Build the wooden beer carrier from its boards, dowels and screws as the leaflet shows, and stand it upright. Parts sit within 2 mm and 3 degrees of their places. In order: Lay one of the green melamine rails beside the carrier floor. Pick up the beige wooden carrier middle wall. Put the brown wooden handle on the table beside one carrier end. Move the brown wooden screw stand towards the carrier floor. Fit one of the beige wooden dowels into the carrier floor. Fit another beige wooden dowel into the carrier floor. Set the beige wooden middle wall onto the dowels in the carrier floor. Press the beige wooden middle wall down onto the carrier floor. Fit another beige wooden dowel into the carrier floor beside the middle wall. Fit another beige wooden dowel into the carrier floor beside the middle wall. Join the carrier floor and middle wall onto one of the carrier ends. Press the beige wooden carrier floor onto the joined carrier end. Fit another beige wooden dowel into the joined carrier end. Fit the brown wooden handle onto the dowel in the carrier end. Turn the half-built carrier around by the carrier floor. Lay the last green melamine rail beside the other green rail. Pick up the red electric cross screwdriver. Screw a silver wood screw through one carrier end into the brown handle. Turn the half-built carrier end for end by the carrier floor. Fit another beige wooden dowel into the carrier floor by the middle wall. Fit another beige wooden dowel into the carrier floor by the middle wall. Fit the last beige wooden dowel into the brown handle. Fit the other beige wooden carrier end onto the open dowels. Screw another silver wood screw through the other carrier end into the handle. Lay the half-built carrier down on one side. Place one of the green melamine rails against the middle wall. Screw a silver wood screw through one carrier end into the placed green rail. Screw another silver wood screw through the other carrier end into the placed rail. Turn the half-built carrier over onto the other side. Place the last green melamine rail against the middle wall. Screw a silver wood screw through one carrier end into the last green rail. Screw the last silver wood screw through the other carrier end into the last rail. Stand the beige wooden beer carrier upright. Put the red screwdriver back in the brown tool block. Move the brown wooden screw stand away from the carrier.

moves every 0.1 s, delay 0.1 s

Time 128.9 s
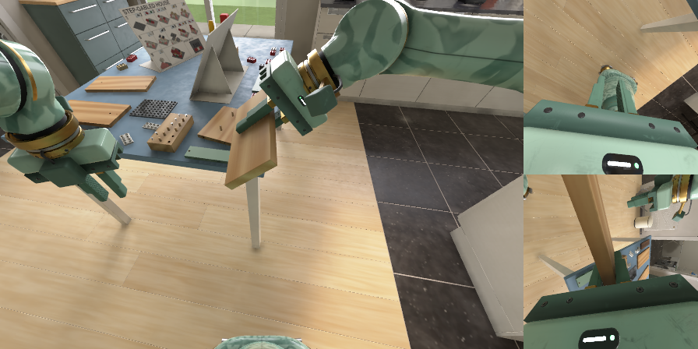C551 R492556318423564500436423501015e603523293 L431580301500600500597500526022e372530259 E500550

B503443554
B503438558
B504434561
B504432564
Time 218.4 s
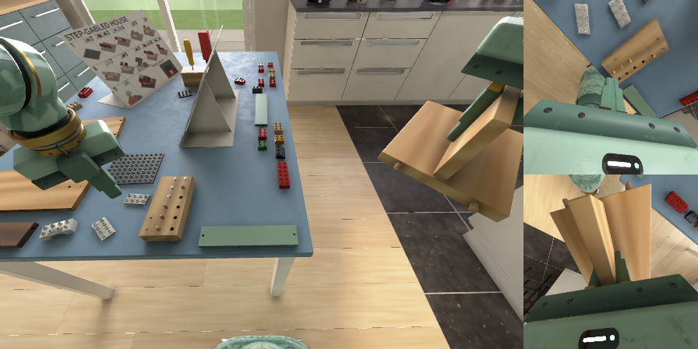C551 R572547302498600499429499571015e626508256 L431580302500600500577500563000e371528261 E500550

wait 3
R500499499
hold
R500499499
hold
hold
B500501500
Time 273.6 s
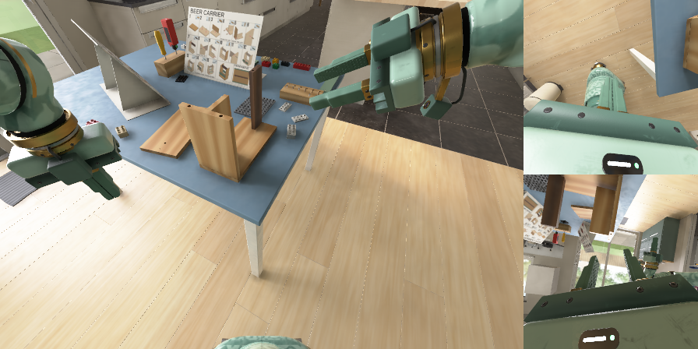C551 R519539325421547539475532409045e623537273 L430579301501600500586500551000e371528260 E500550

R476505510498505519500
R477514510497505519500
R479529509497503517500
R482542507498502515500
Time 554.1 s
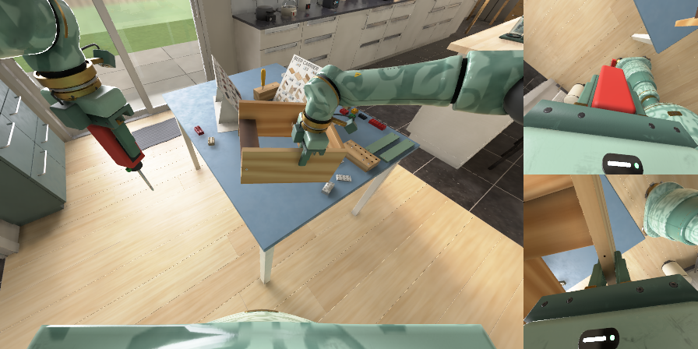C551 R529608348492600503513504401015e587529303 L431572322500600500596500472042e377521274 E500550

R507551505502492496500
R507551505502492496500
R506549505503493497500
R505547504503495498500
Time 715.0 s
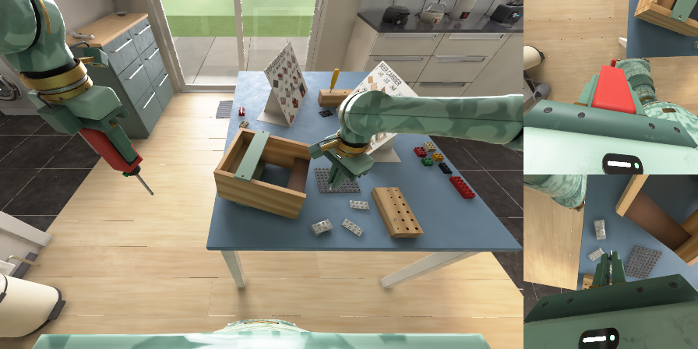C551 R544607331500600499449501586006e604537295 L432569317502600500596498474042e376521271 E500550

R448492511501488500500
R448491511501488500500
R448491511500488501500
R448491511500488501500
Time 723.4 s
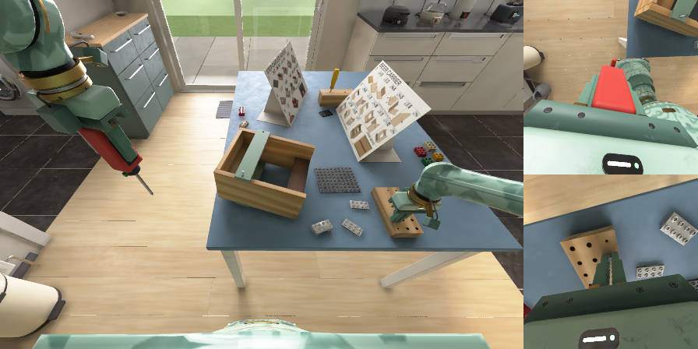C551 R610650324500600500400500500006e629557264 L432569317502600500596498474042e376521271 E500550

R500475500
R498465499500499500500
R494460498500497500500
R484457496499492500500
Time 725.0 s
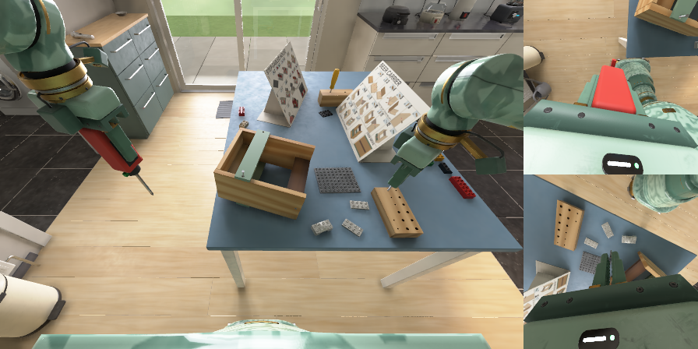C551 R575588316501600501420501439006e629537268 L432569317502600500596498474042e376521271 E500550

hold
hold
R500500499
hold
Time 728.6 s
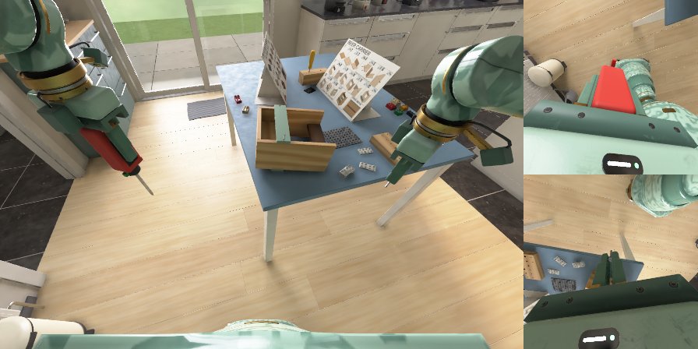C551 R572585315500600500424500435006e628535270 L432569317502600500596498474042e376521271 E500550

B503554438
B503557436
B504559433
B504560432
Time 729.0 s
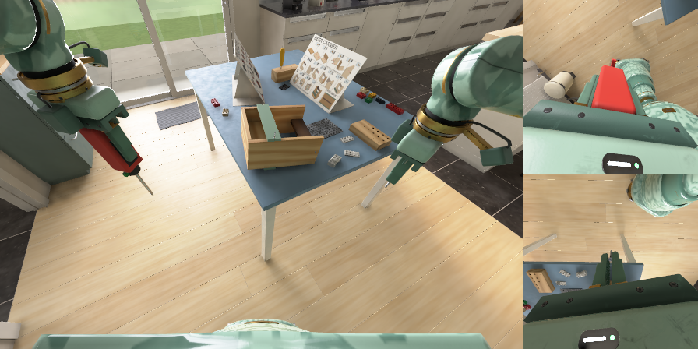C551 R572585315500600500424500435006e628536270 L432569317502600500596498474042e376521271 E500550

B504561430
B504563429
B504563428
B504564428
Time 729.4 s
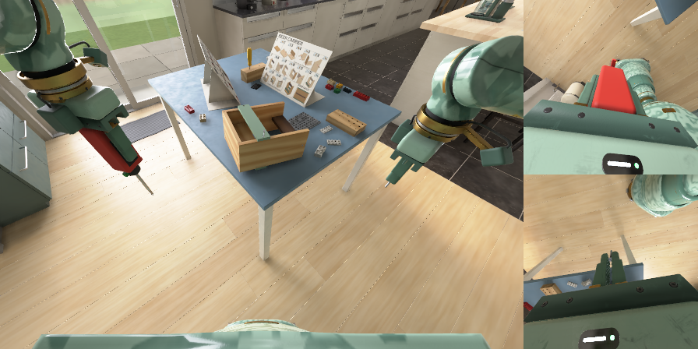C551 R572585315500600500424500435006e628535270 L432569317502600500596498474042e376521271 E500550

B504564428
B504564428
B504563428
B504563429
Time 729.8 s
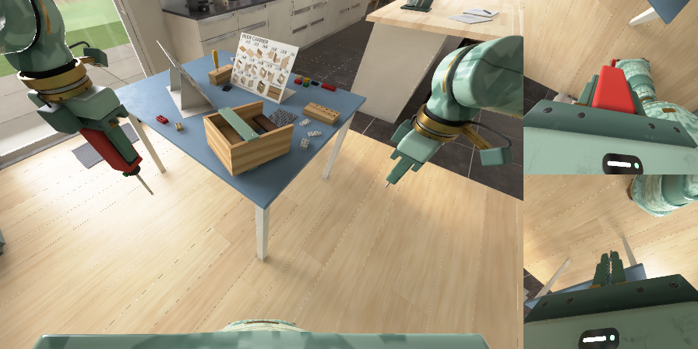C551 R572585315500600500424500435006e628535270 L432569317502600500596498474042e376521271 E500550

B504561430
B504559432
B504559433
B503557436
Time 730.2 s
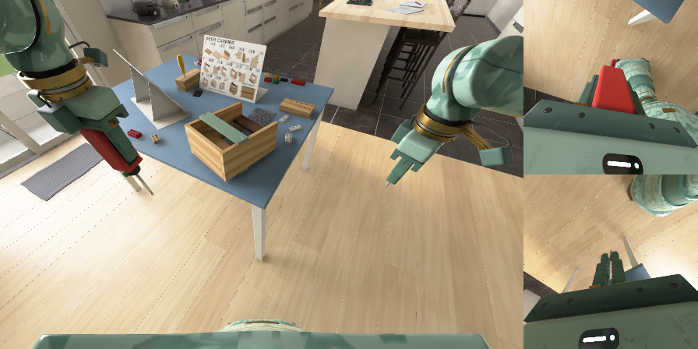C551 R572585315500600500424500435006e630535273 L432569317502600500596498474042e378521268 E500550

B503554439
B503552441
B503549444
B502546448
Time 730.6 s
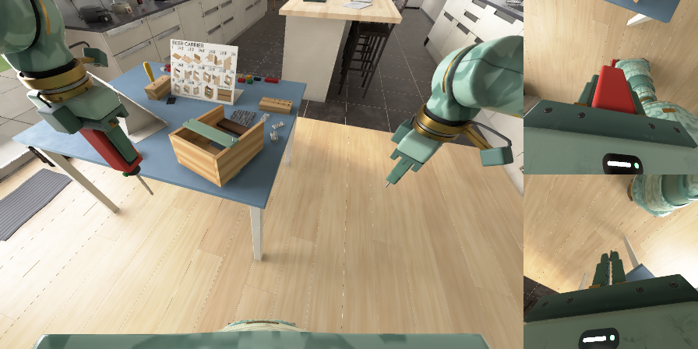C551 R572584315500600500424500435006e628535270 L432569317502600500596498474042e376521271 E500550

B502544451
B501540455
B501536459
B501532463
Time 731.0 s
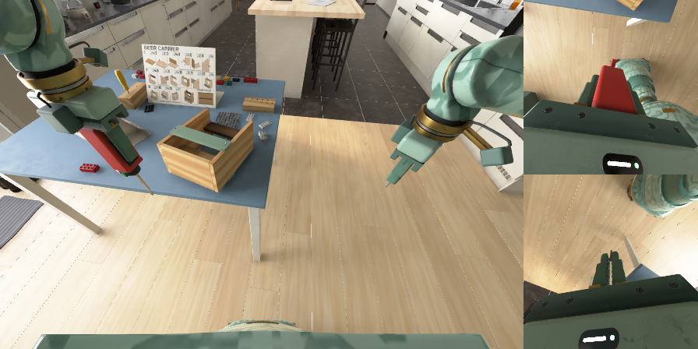C551 R572584315500600500424500435006e629535270 L432569317502600500596498474042e376521271 E500550

B501529467
B501525472
B501521476
B500517481
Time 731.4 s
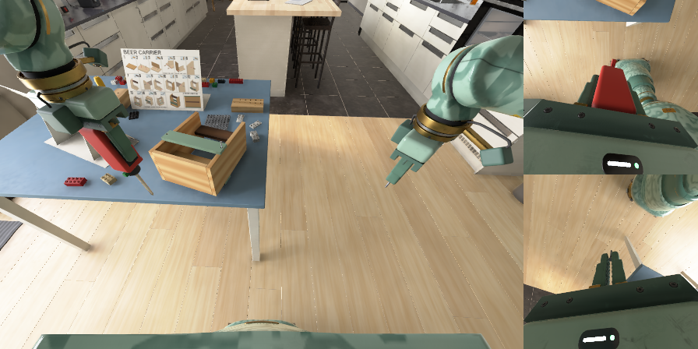C551 R572584315500600500424500435006e629535271 L432569317502600500596498474042e377521270 E500550

B500512486
B500508491
hold
B501502502
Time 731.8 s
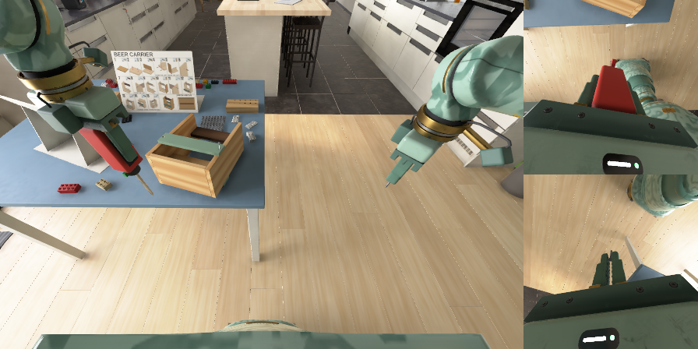C551 R572585315500600500424500435006e628535270 L432569317502600500596498474042e376521271 E500550

B504502508
B508504515
B511506522
B514508528
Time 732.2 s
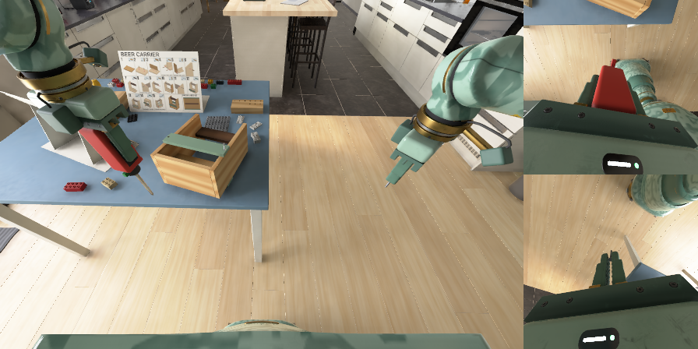C551 R572585315500600500424500435006e629535268 L432569317502600500596498474042e376521271 E500550

B518510535
B520512540
B522514545
B525515549
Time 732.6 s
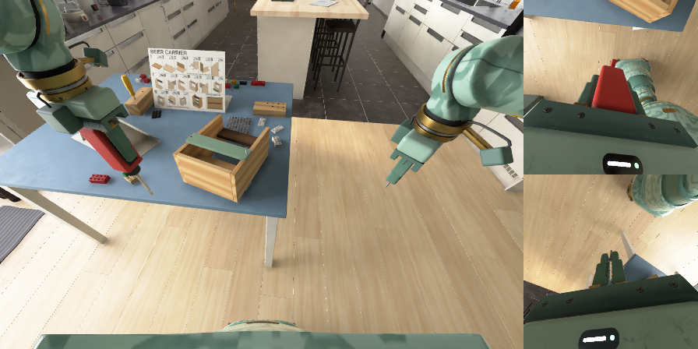C551 R572585315500600500424500435006e628535269 L432569317502600500596498474042e376521271 E500550

B527516553
B527517556
B528517558
B529518558
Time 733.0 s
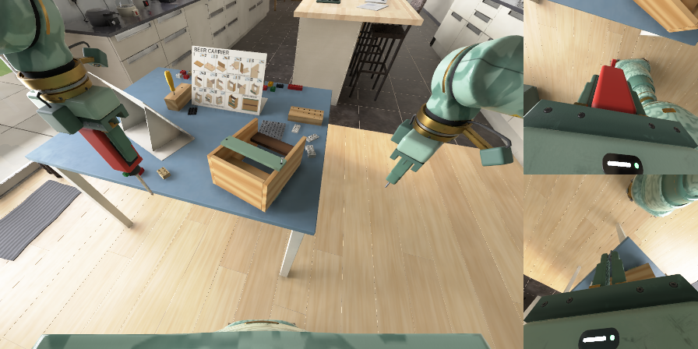C551 R572585315500600500424500435006e630535265 L432569317502600500596498474042e378521272 E500550

B529518558
B529518558
B528517556
B527516554
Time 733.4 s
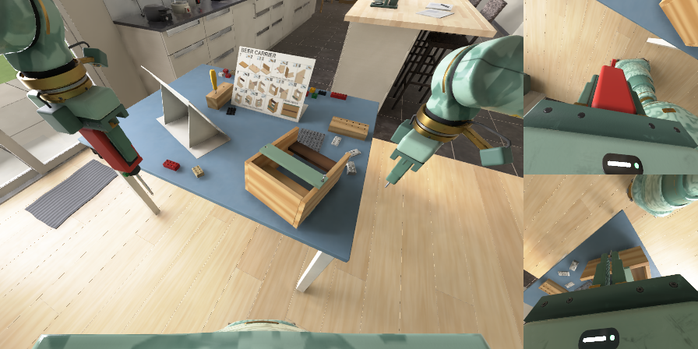C551 R572585315500600500424500435006e628535269 L432569317502600500596498474042e376521270 E500550

B525515550
B523514546
B521512542
B518511537
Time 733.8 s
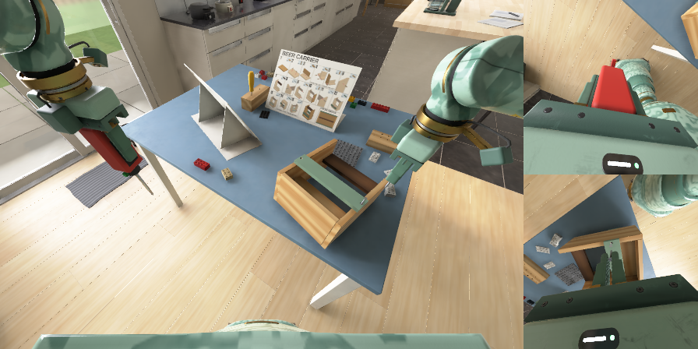C551 R572585315500600500424500435006e628535269 L432569317502600500596498474042e376521270 E500550

B515509530
B512507523
B508505517
B505503510
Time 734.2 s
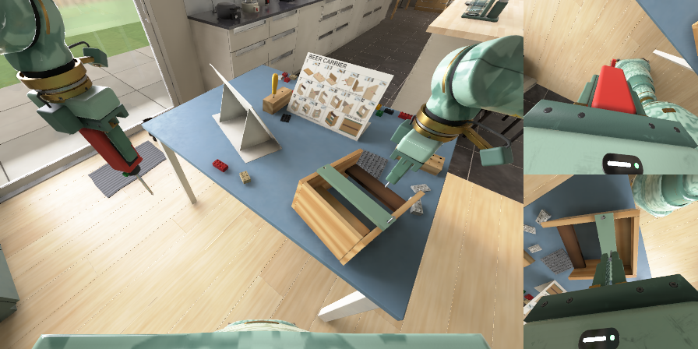C551 R572585315500600500424500435006e629535268 L432569317502600500596498474042e377521271 E500550

hold
hold
hold
hold
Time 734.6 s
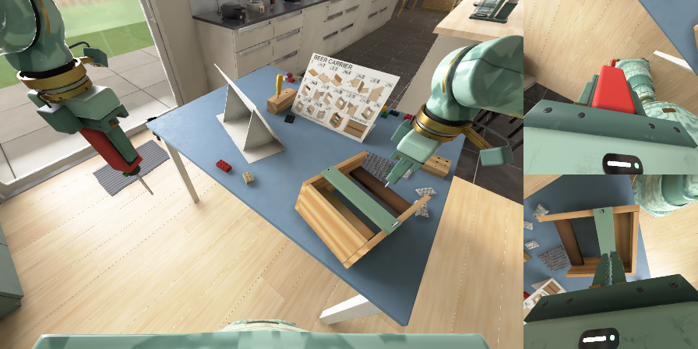C551 R572585315500600500424500435006e628535270 L432569317502600500596498474042e376521271 E500550

hold
R494504511
R487509524
R481514536
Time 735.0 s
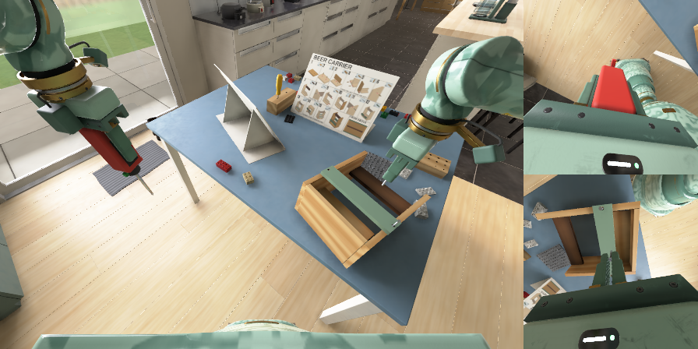C551 R570586318500600500424500435006e627536271 L432569317502600500596498474042e376521271 E500550

R477517544501501500500
R475518547
R475519547
R476522545
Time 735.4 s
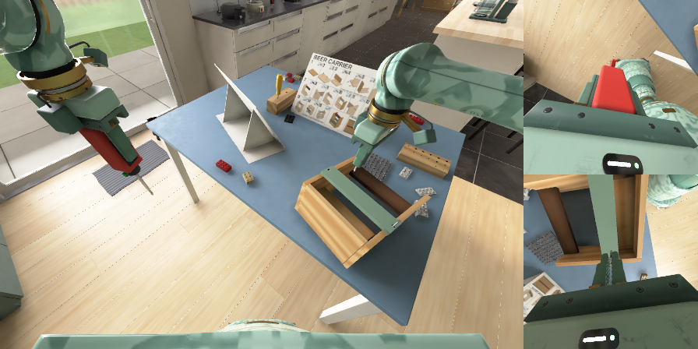C551 R561593336500600499423499436006e616539285 L432569317502600500596498474042e376521271 E500550

R479525540501501500500
R487527525
R494526511
R499516502
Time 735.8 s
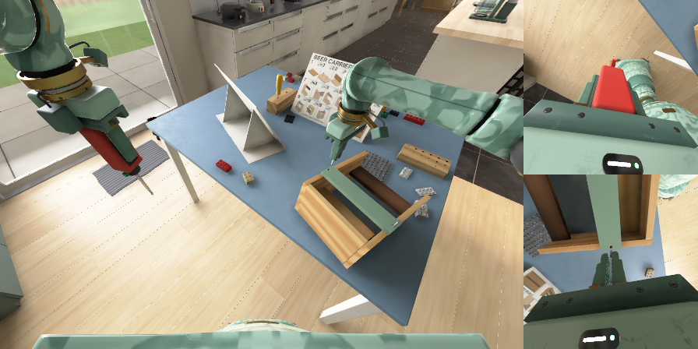C551 R553604350500600499422499437006e602546296 L432569317502600500596498474042e376521270 E500550

R500506500
hold
hold
hold
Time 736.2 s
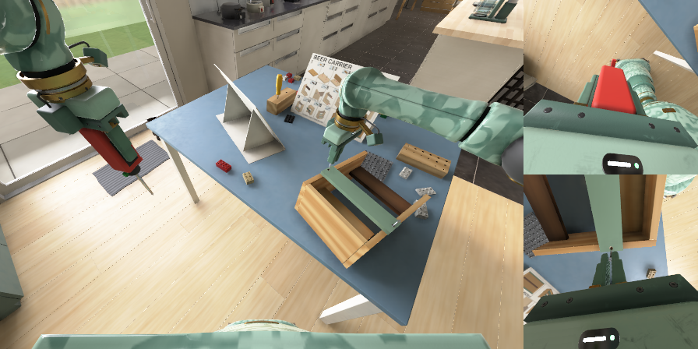C551 R553607351500600500422500437006e601549296 L432569317502600500596498474042e376521271 E500550

hold
R501501499499500500500
R501503499497500501500
R501504498496499501500
R502504498497499501500
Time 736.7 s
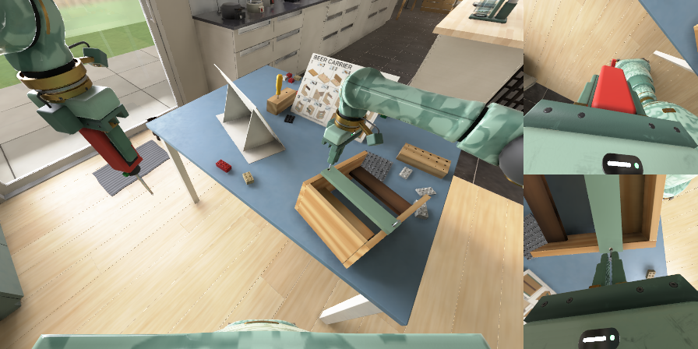C551 R553608350499600496423497436006e600549296 L432569317502600500596498474042e376521271 E500550

R501504499
R501505499
R500505499
R500505499
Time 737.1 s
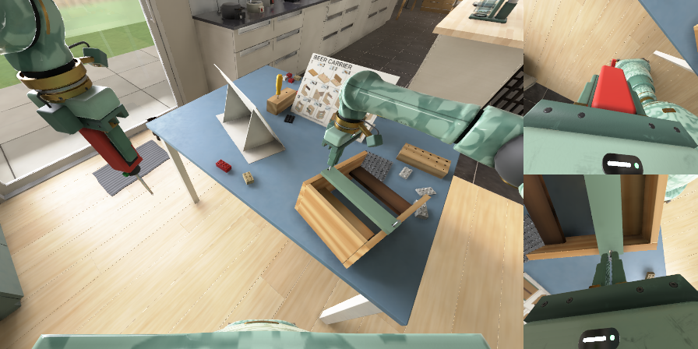C551 R554610350498600495423495436006e600550296 L432569317502600500596498474042e376521271 E500550

hold
hold
hold
hold
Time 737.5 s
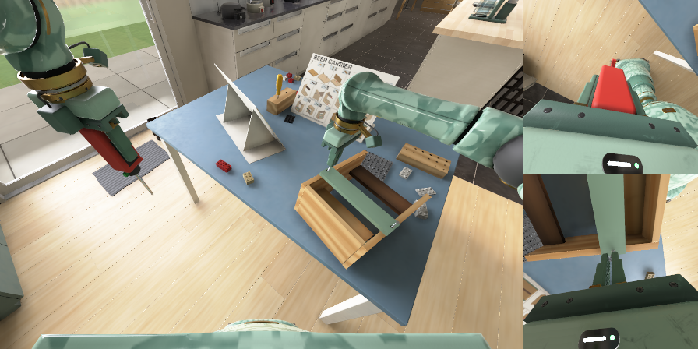C551 R553610350498600495423495436005e600551296 L432569317502600500596498474042e376521271 E500550

hold
R502498499
R502494499
R501494500
